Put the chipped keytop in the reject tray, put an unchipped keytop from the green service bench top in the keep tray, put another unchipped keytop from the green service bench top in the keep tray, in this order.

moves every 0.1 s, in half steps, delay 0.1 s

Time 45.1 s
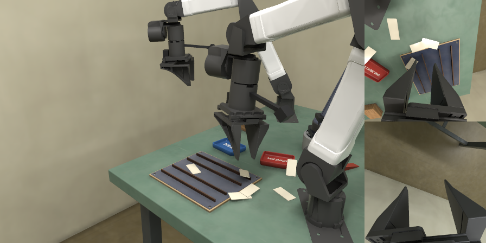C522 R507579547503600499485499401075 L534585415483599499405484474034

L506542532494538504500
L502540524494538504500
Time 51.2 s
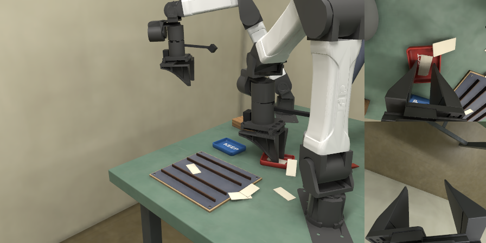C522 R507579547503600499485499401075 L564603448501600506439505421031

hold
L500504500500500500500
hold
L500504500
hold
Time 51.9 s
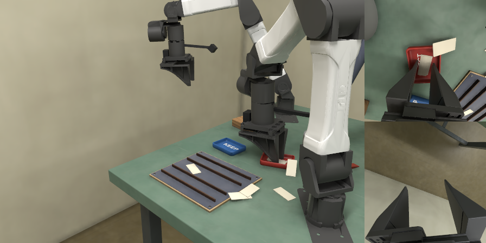C522 R507579547503600499485499401075 L564603447501600505439505421029

L500454500500502500500
L500452500500516500500
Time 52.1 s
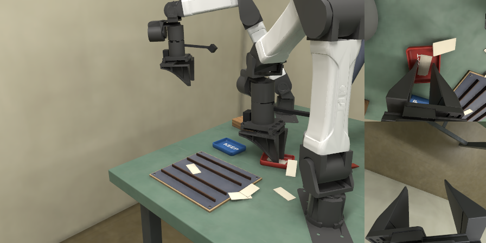C522 R507579547503600499485499401075 L563602447501600504439504421029

L502466498498530500505
L506480490498538500500
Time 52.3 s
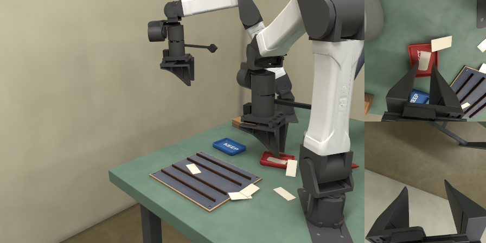C522 R507579547503600499485499401075 L563597447502600504436504423029

L510486486496540498500
L510490482494540498500
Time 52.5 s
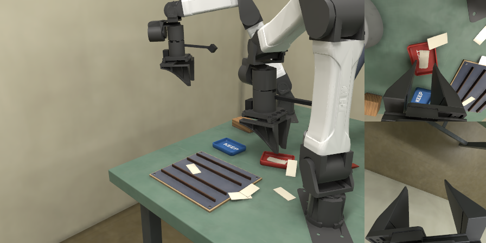C522 R507579546503600499485499401075 L564595446502600503427504432034

L510490482496542500500
L510494480496542500500
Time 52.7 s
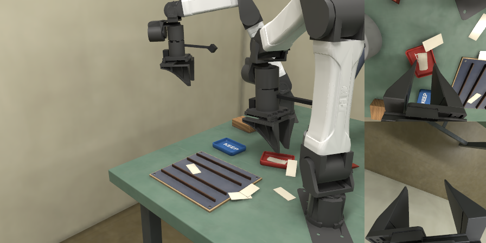C522 R507579547503600499484499401075 L565594444503600501418503442034

L510498480496542498500
L510500480494542498500
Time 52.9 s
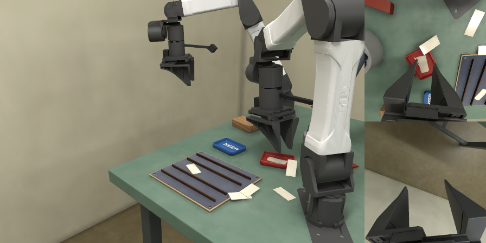C522 R507579547503600499485499401075 L566593443503600499411502455034

L510502478494542500500
L508504478494542500500
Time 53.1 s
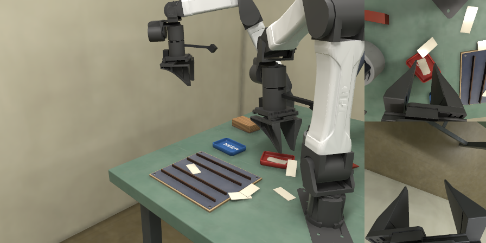C522 R507579546503600499485499401075 L567593441504600497405502468034

L506506480494542500500
L506506484494542500500
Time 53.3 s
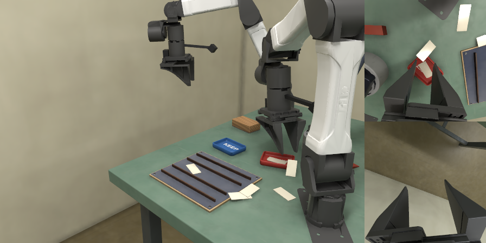C522 R507579547503600499485499401075 L568594439503600495402502481034

L506506486494542500500
L504508486494540498500
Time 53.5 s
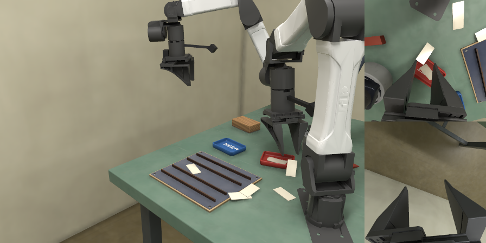C522 R507579547503600499485499401075 L568594438502600493400502496034

L502508488494540500500
L500510490492542500500
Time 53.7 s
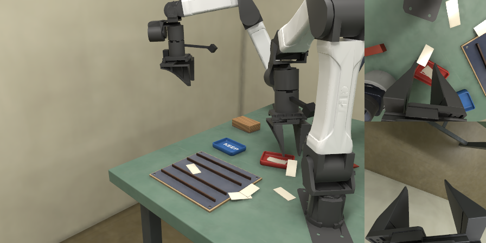C522 R507579547503600499485499401075 L569595437502600492400503509034

L500508492492540500500
L498506494494526500500
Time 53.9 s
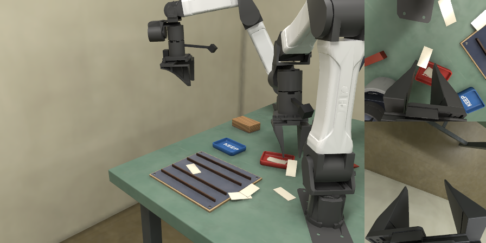C522 R507579547503600499485499401075 L569595437501600490403503523034

L498504494
hold
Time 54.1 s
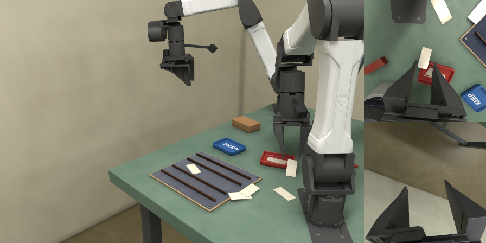C522 R507579546503600499485499401075 L569596437500599489406504533034

hold
L500514490504502496500
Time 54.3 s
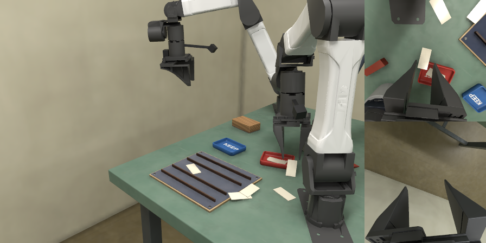C522 R507579547503600499485499401075 L569596437500599489406504533034

L500526484510504492500
L500532484510502492500
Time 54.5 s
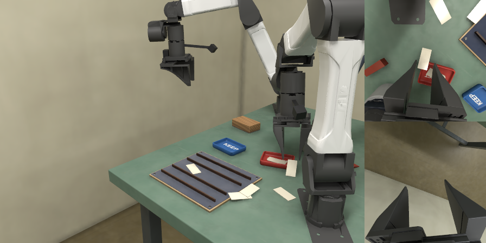C522 R507579546503600499485499401075 L569597436501599490406504534034

L500528494506500494500
L500520498504500496500
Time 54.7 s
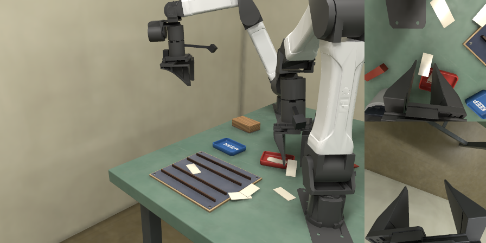C522 R507579547503600499484499401075 L569600434504600493406506534034

L500512498
L500508498
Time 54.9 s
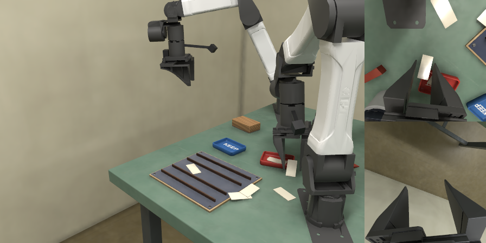C522 R507579546503600499485499401075 L569602434505600494406507534034

hold
L500506498500502498484
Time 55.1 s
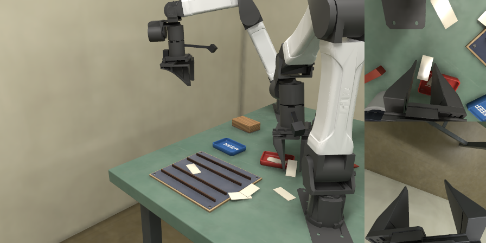C522 R507579547503600499484499401075 L569602434505600495406506534034

hold
hold
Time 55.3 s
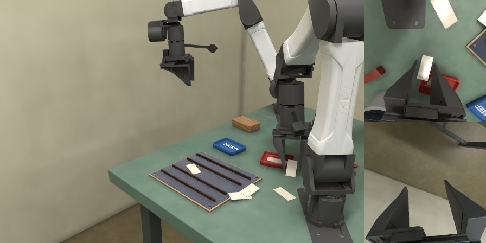C522 R507579546503600499485499401075 L569602434505600495406507535023

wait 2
L500504502500500500496
hold
L500504502
hold
L500490502
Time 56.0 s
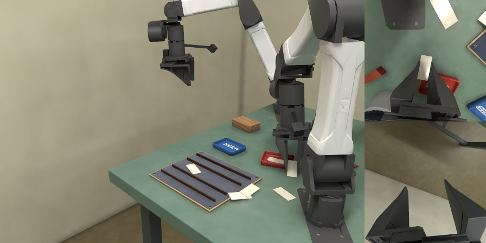C522 R507579546503600499485499401075 L569602434505600494407507535021

L498464502
L490448512498504504500
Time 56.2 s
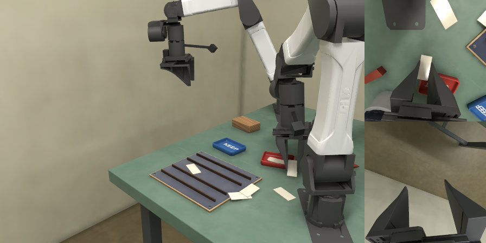C522 R507579547503600499485499401075 L569601434505600493407507535021

L476448530494512510500
L460460548488520518500
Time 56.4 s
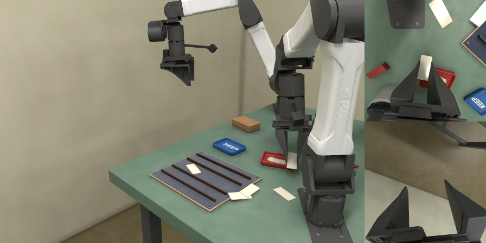C522 R507579547503600499485499401075 L568596435503600492407506537021

L446476558484524522500
L438488564482526524500
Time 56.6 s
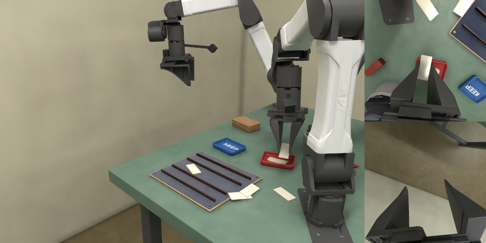C522 R507579546503600499485499401075 L563592440496599488410502544021

L434494566482526524500
L434500566482526524500
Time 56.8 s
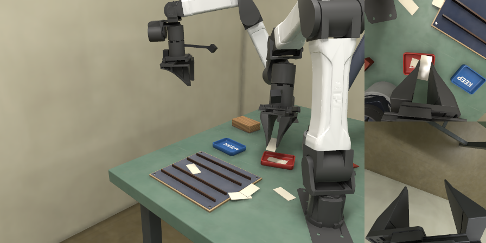C522 R507579547503600499485499401075 L557591447487598483415498552021

L432508564482526526500
L434512558480526526500
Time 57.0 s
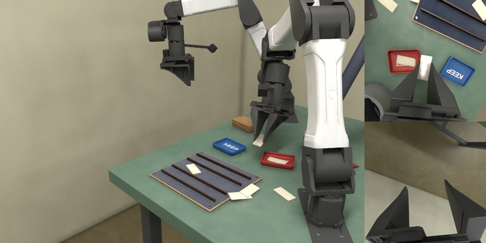C522 R507579547503600499485499401075 L551592453477595479420494560021

L436516552480524524500
L446518540482524522500
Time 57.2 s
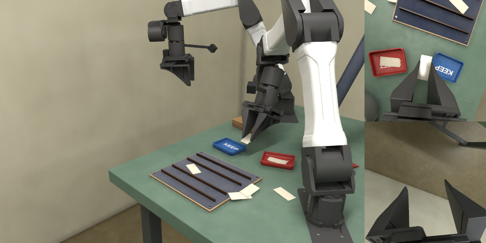C522 R507579547503600499485499401075 L544593459467591475426491567021

L458520526484524522500
L474518512488518518500
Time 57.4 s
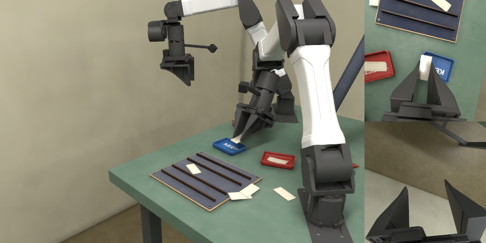C522 R507579547503600499485499401075 L539595462458587473433490574021

hold
L496506502
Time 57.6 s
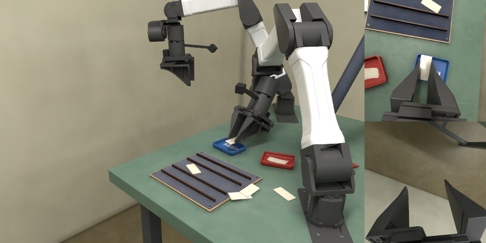C522 R507579547503600499485499401075 L537596463452583472437489577021

L500504502498502500500
hold
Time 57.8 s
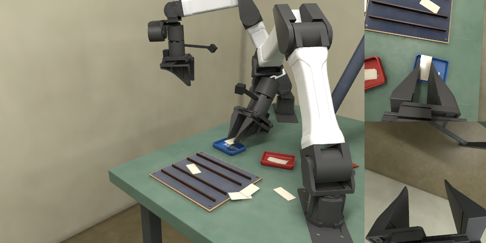C522 R507579546503600499485499401075 L537596463451583472437489577021

hold
L508516508498502502500
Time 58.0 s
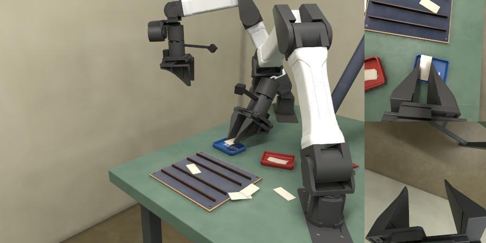C522 R507579547503600499485499401075 L537596463452583472437489577021

L514530512498504502500
L508534508
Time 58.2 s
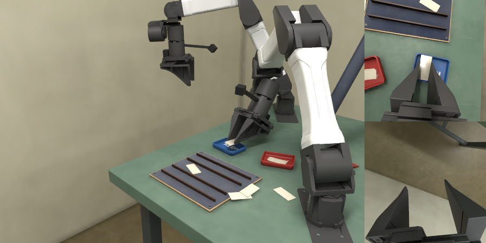C522 R507579547503600499485499401075 L538598464451582472438490578021

L496526500
L496526498
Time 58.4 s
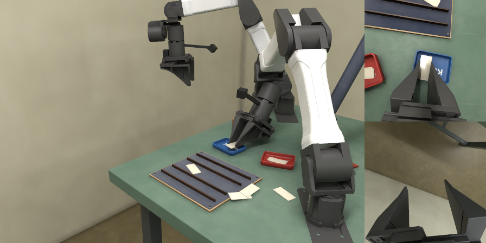C522 R507579547503600499485499401075 L538599464450582472439490579021

L500526500502498498510
L502526502502498496508
